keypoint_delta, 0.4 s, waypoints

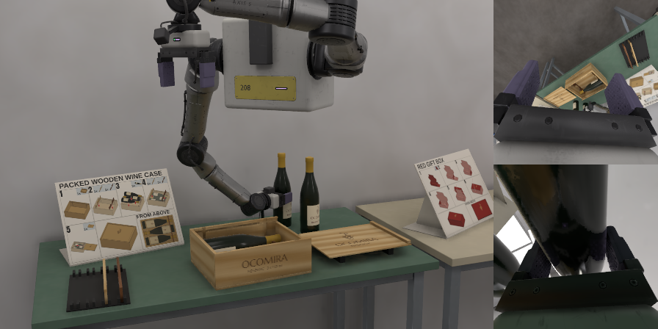R 124 621 2281, 67 1 74, -74 0 67, 74. L -128 85 1247, 0 100 0, -85 0 52, 94. Base. Camera 748, -1 21 98, 100 2 0

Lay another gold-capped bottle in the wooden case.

R499480497494502506509502493 B500500500
